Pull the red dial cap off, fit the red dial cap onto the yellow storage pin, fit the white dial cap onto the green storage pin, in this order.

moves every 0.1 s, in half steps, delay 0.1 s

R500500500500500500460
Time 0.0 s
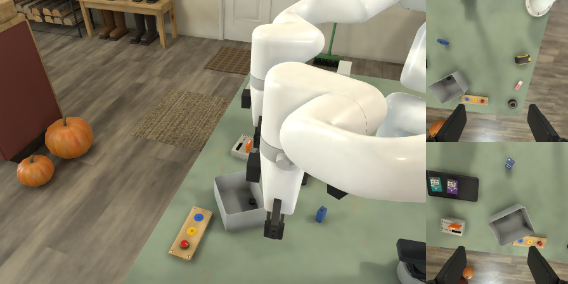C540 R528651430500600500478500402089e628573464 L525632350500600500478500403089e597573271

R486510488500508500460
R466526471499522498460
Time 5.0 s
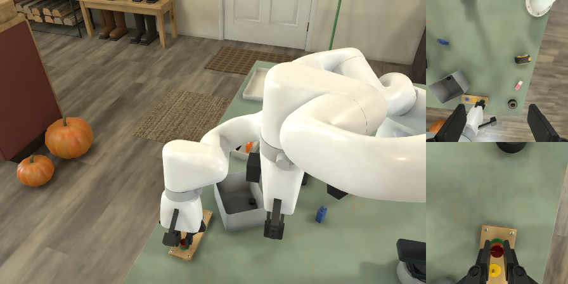C540 R474702385496598483403500522021e576606409 L525632350500600500478500403089e597573271

R513482538e514478505
R518490549
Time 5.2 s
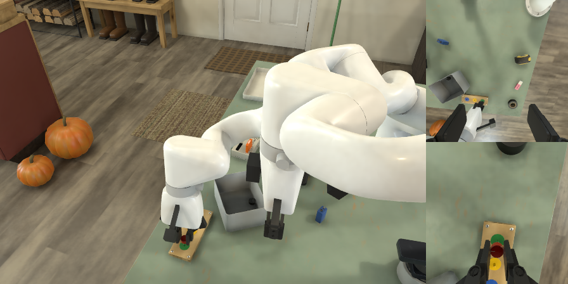C540 R475699387496598483402500522021e577603410 L525632350500600500478500403089e597573271

R516500545
R512506536
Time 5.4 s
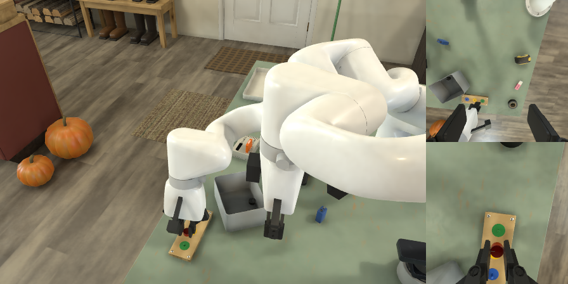C540 R477698392496598482403500522021e579601411 L525632350500600500478500403089e597573271

R509504518
hold
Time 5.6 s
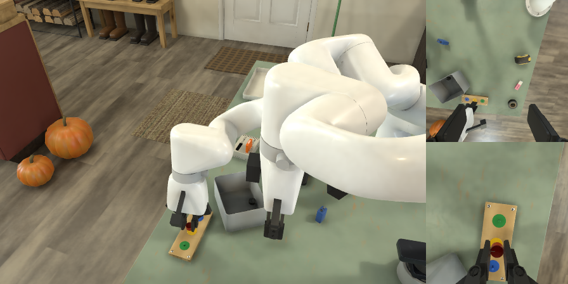C540 R478698396496598482403500522021e579599412 L525632350500600500478500403089e597573271

hold
hold
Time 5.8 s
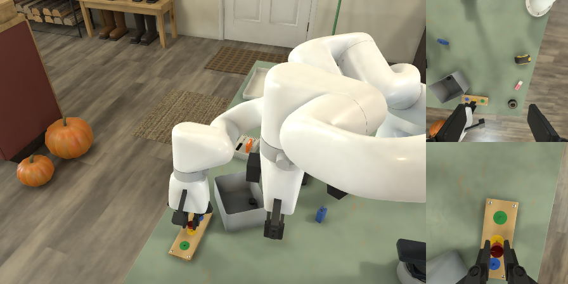C540 R479698397496598482403500522021e580599412 L525632350500600500478500403089e597573271

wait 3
R502512499
R502522499
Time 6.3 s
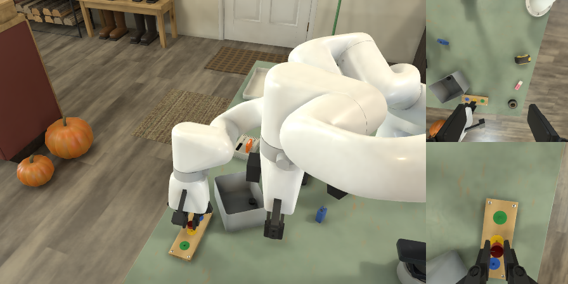C540 R479698397496598483403500522021e580599412 L525632350500600500478500403089e597573271

R502524499
R498512501
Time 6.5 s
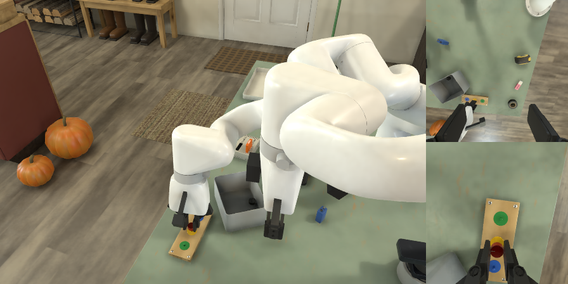C540 R479701396497598483402501522021e579600412 L525632350500600500478500403089e597573271

R498510501
R500512500
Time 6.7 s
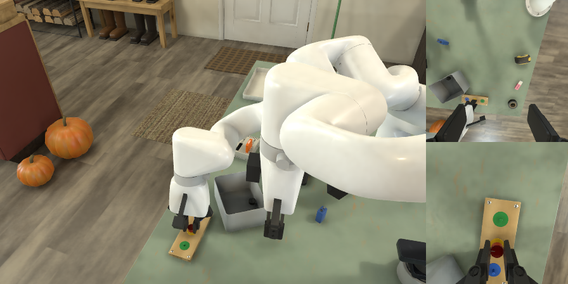C540 R479702397496598483403500522021e579600412 L525632350500600500478500403089e597573271

R500512500
R500512500
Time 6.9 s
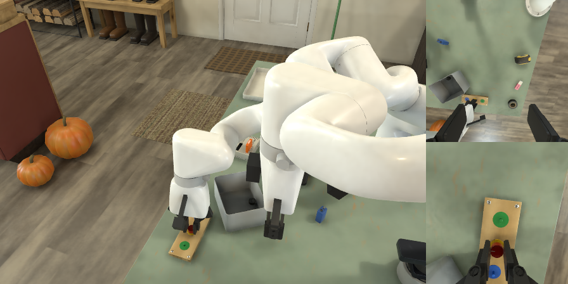C540 R479703397496598483403500522021e578601411 L525632350500600500478500403089e597573271

hold
hold
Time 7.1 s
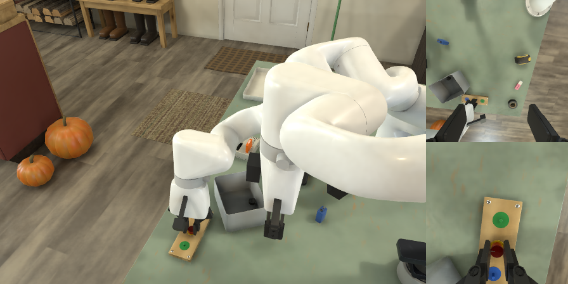C540 R479704397496598483403500522021e578601411 L525632350500600500478500403089e597573271

R500504500
R500502500500500500515
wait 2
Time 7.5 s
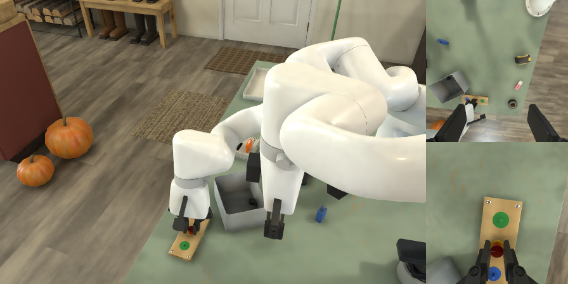C540 R479704397496598483403500522020e578601411 L525632350500600500478500403089e597573271

hold
R499498498
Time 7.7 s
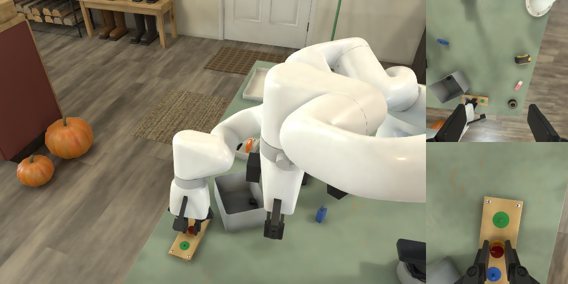C540 R479705397497598483403501522028e578601411 L525632350500600500478500403089e597573271

hold
R502494499
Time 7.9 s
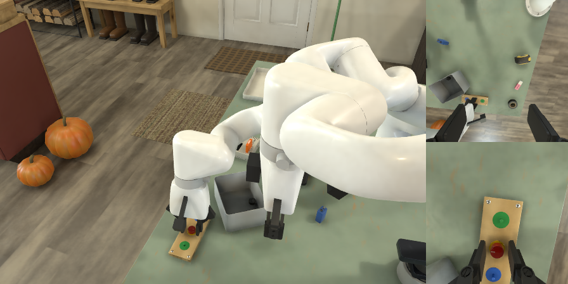C540 R479705397496598483403500522036e578601411 L525632350500600500478500403089e597573271

R510470503502506496500
R519442506503514488500
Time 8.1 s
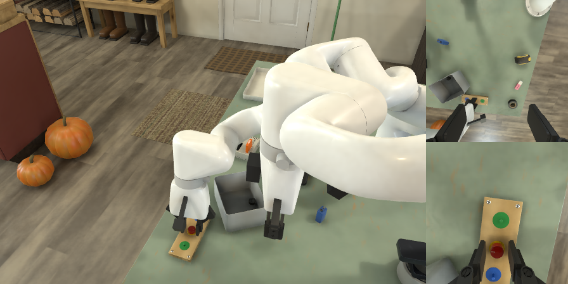C540 R479704397496598483403500522036e578601411 L525632350500600500478500403089e597573271

R541426512503522480500e529468506
R570430521503528473464
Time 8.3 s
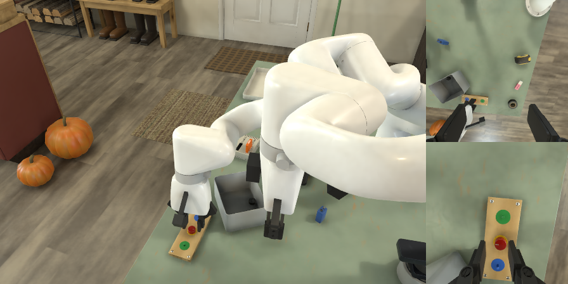C540 R481698397499599484404504527036e580598412 L525632350500600500478500403089e597573271

R589442524502534469500
R600456528501538464500
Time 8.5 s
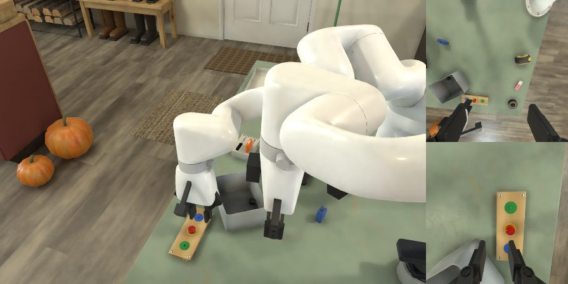C540 R488690399506599484408512537036e584594413 L525632350500600500478500403089e597573271

R609478526498538464500
R609494526495538466500e536466525
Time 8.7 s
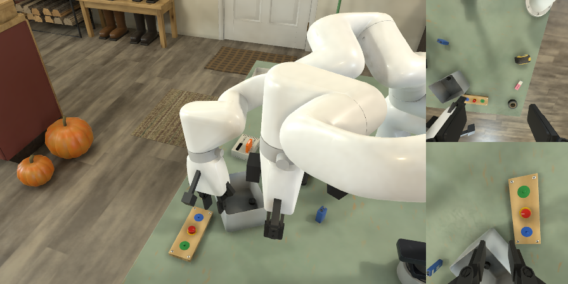C540 R499685402516597483416523550036e589588416 L525632350500600500478500403089e597573271

R595520524494532472500
R576540519493526478500
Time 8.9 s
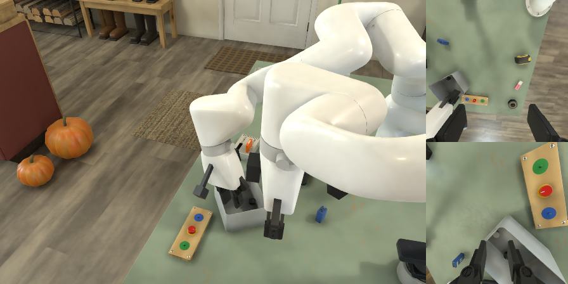C540 R510684405525594478428533561031e594584419 L525632350500600500478500403089e597573271

R549550513497516485500
R521542505500508493500
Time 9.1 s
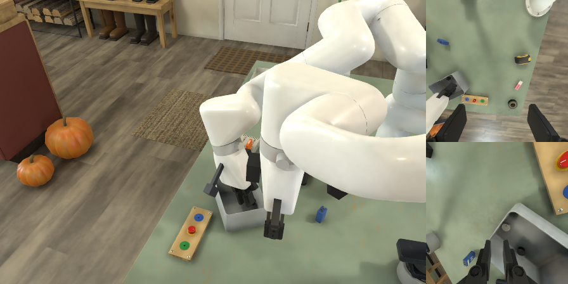C540 R519689407530592474437540567015e595583421 L525632350500600500478500403089e597573271

R507526500499502496500
hold
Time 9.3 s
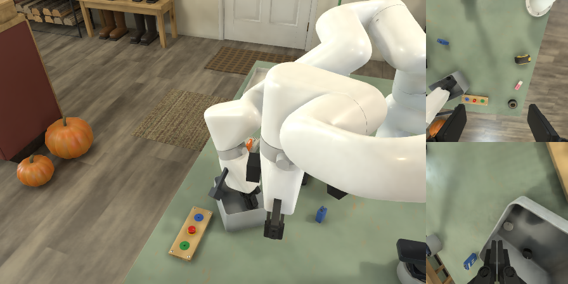C540 R521693407531591472440542568000e594584420 L525632350500600500478500403089e597573271

hold
hold
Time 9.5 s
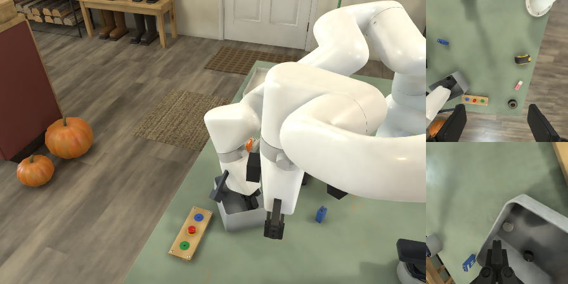C540 R521695408532590472441543569000e593584420 L525632350500600500478500403089e597573271

hold
hold
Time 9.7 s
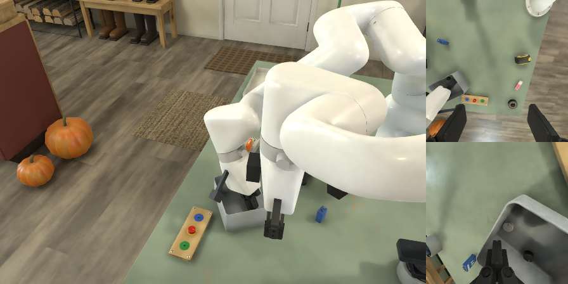C540 R521694408532590472441543568000e593584420 L525632350500600500478500403089e597573271

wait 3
R503524500
R504546502
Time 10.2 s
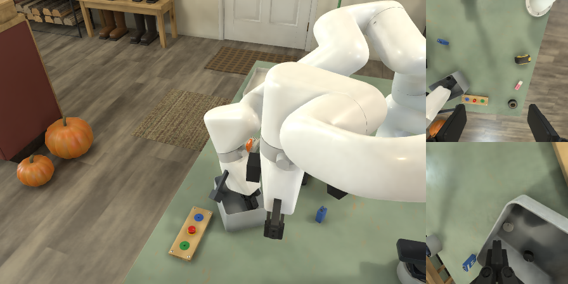C540 R521695408532590472441542568000e593584420 L525632350500600500478500403089e597573271

R507552502
R498538501e487516482
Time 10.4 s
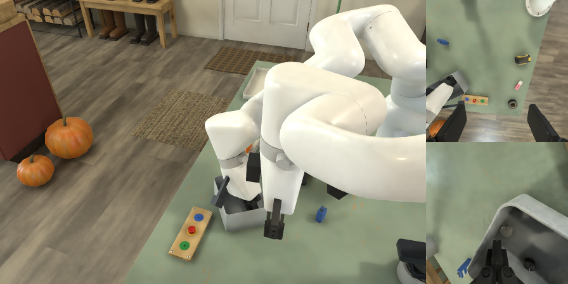C540 R522701408533590472441543568000e591586418 L525632350500600500478500403089e597573271

R500530500
R500522500501500502500
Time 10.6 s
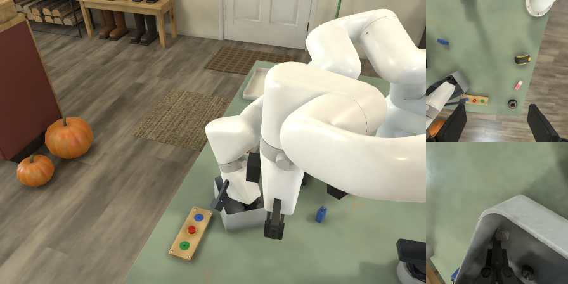C540 R522705408533590472441543568000e590588417 L525632350500600500478500403089e597573271

R494510512505500506500
R492506523510500510500
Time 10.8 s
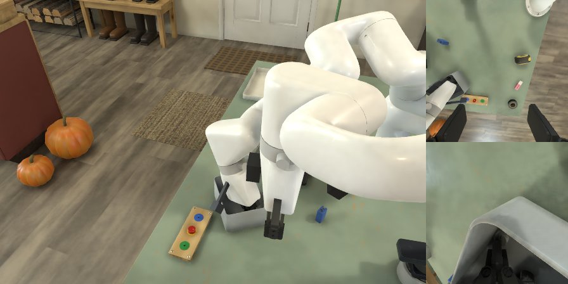C540 R521706408531591472440542568000e589589416 L525632350500600500478500403089e597573271

R491506529513500511500
R493508530514502509500
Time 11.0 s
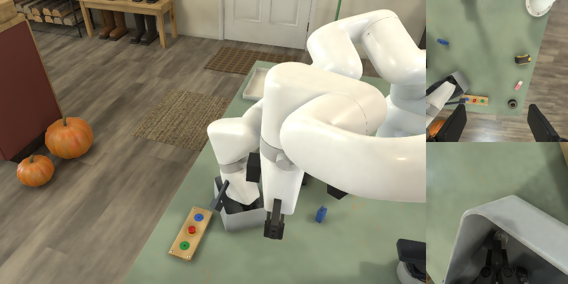C540 R520706411527593476438537570000e590588416 L525632350500600500478500403089e597573271

R491508529514500509500
R491508529514500509500
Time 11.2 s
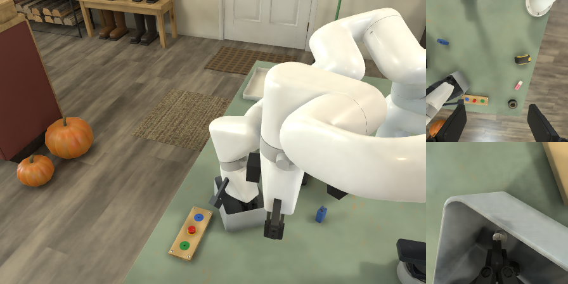C540 R519706413524595479437531571000e591587416 L525632350500600500478500403089e597573271

R490508530516500511500
R493508528516500511500
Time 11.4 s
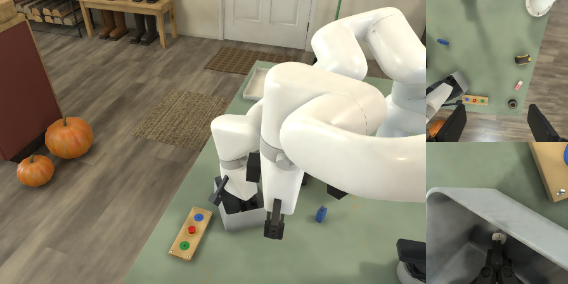C540 R518706416520597484436525573000e592587416 L525632350500600500478500403089e597573271

R491508529514500509500
R493506528514500509500
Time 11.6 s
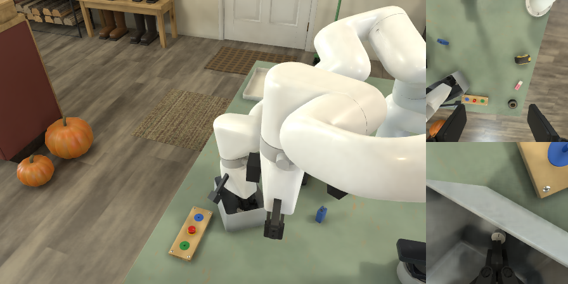C540 R516706419516598488435519574000e594586415 L525632350500600500478500403089e597573271

R495498521
R498490504505500504530e512498493
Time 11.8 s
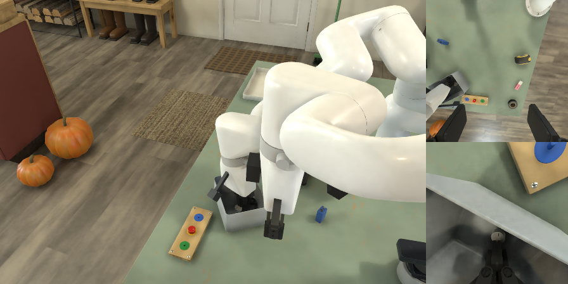C540 R516706422513599493435514574000e595586415 L525632350500600500478500403089e597573271

R489480488508500514500
R483476477513500525500
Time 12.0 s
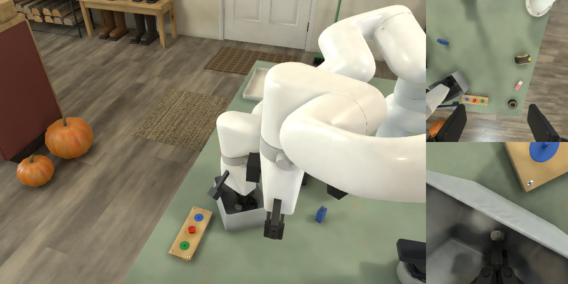C540 R515704422511599494434511575000e596586415 L525632350500600500478500403089e597573271

R488484484511500519500
hold
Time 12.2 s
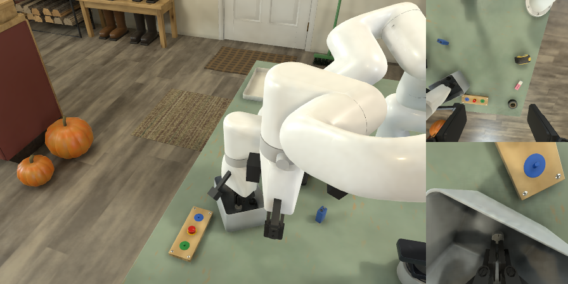C540 R513702419501600499434502575008e600584414 L525632350500600500478500403089e597573271

hold
hold
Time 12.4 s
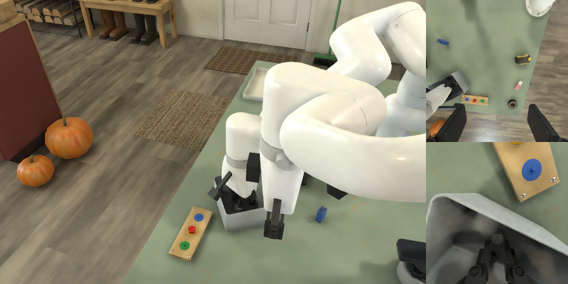C540 R513702419500600500434500575025e601584414 L525632350500600500478500403089e596573271

hold
hold
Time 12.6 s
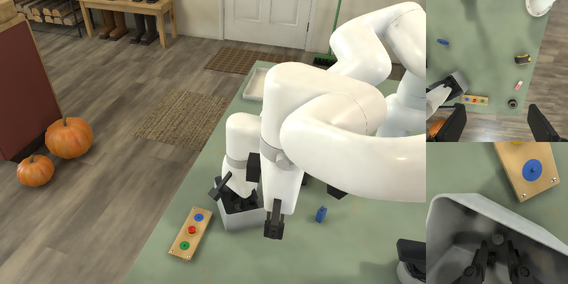C540 R513702419500600500434500575030e602584414 L525632350500600500478500403089e597573271

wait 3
R498512501
R496526501
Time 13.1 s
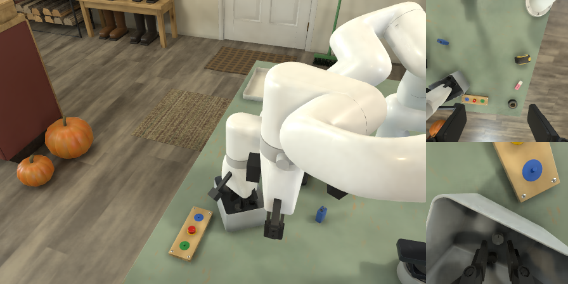C540 R513702419500600500434500575030e602584414 L525632350500600500478500403089e597573271

R497528500
R497518500
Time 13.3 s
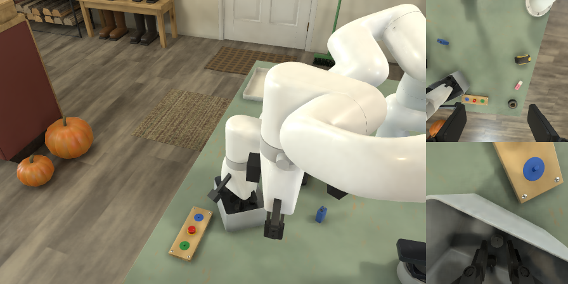C540 R513704419500600500434500575030e600585412 L525632350500600500478500403089e597573271

R498510501
hold
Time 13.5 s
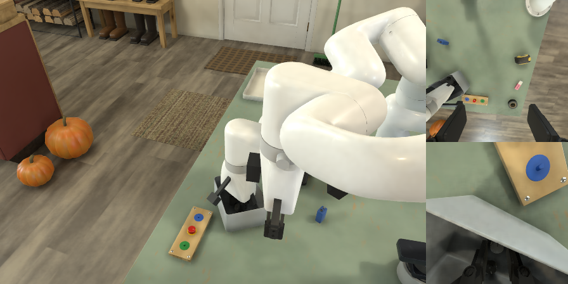C540 R512706419500600500434500575030e599586412 L525632350500600500478500403089e597573271

hold
R502500499498500501482
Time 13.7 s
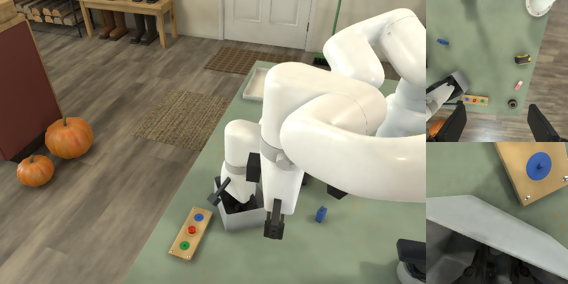C540 R512707419500600500434500575030e598586412 L525632350500600500478500403089e597573271

hold
R500500500
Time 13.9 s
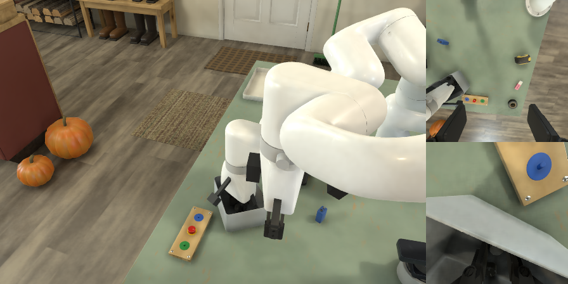C540 R513707419500600500434500575030e598586412 L525632350500600500478500403089e597573271

hold
hold
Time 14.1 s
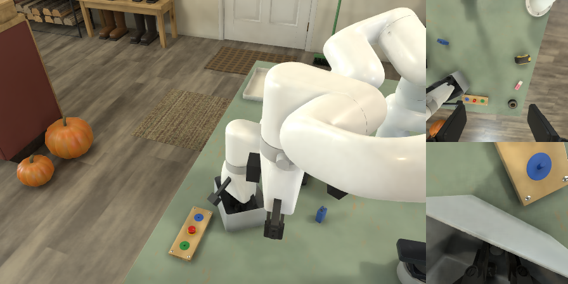C540 R512707419500600500434500575023e598586412 L525632350500600500478500403089e597573271

hold
hold
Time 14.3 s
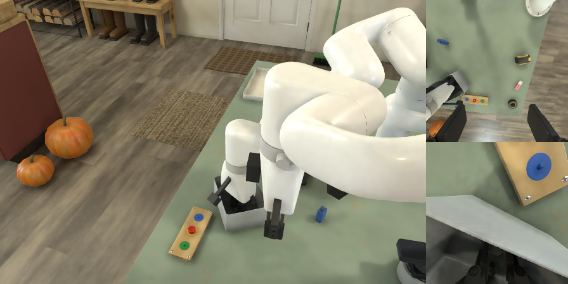C540 R512707419500600500434500575021e598586412 L525632350500600500478500403089e597573271

hold
hold
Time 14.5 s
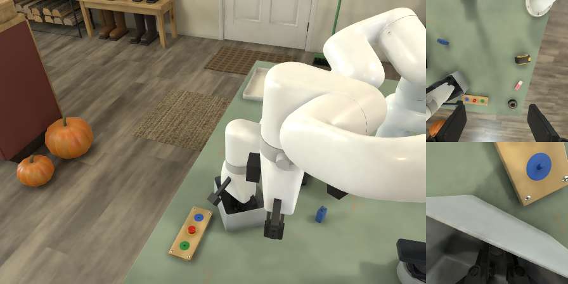C540 R512707419500600500434500575021e598586412 L525632350500600500478500403089e597573271

hold
R500480500
R499456498
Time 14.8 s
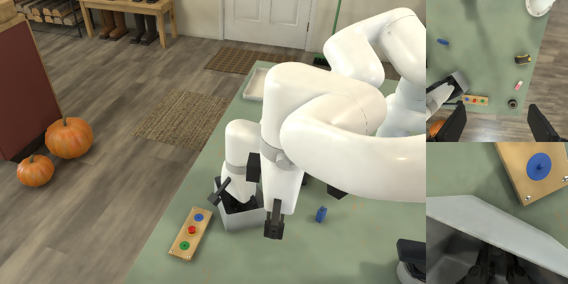C540 R513707419500600500434500575021e598586412 L525632350500600500478500403089e597573271

R491432494e527480517
R485420486
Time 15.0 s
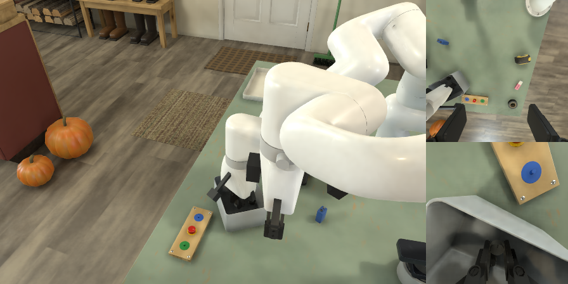C540 R512701419499600500434500575021e601584414 L525632350500600500478500403089e597573271

R466416471
R448422456
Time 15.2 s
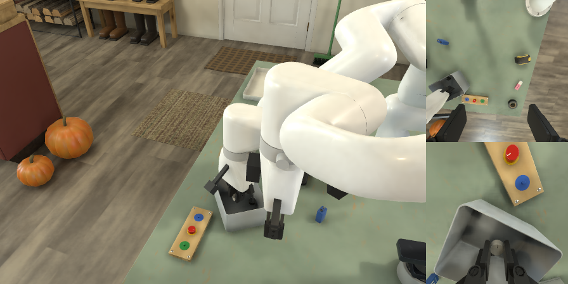C540 R510692417499600499434500575021e604581416 L525632350500600500478500403089e597573271

R432440441
R424460434
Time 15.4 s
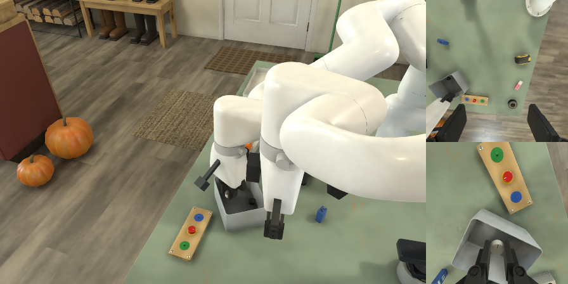C540 R503684411499600500434500575021e603582416 L525632350500600500478500403089e597573271

R421484429e442556456
R418500429
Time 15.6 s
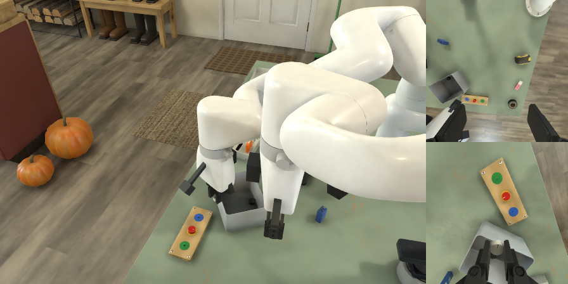C540 R495680404500600500434500575021e598586412 L525632350500600500478500403089e597573271

R421526429
R427544437
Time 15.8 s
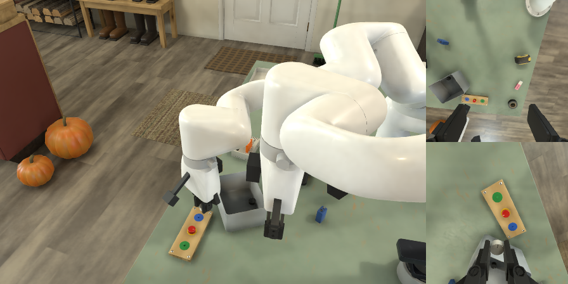C540 R486681396500600500434500575021e591593407 L525632350500600500478500403089e597573271

R444564452
R461570467
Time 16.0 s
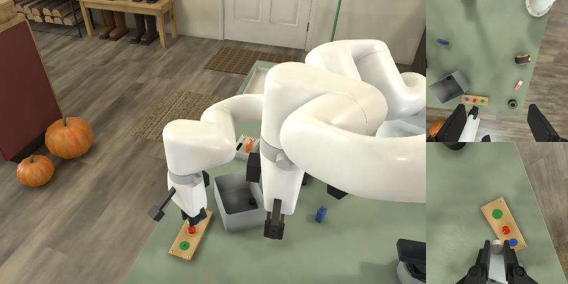C540 R479687389501600500434500575021e584601405 L525632350500600500478500403089e597573271

R477562485
R488548494
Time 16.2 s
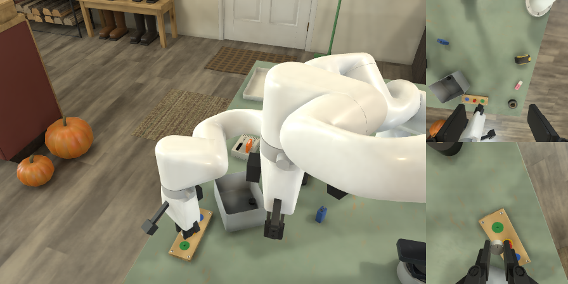C540 R476695386501600500434500575021e579608404 L525632350500600500478500403089e597573271

R494524499e497516492
hold
